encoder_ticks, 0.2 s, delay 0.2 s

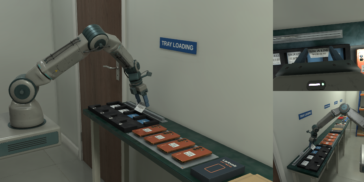R joints 25 51 41 89 125 -39 42, 707 9 90, 33 -2 -94, -4 -100 0, 75. Torso joints 534. Base. Camera -320 -1430 618, 55 80 -25, 83 -56 0
2332,2634,2515,3057,3474,1599,2523,75,534,0,0,2048

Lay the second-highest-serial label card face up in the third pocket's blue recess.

2299,2709,2559,2932,3581,1374,2420,73,534,0,0,2048
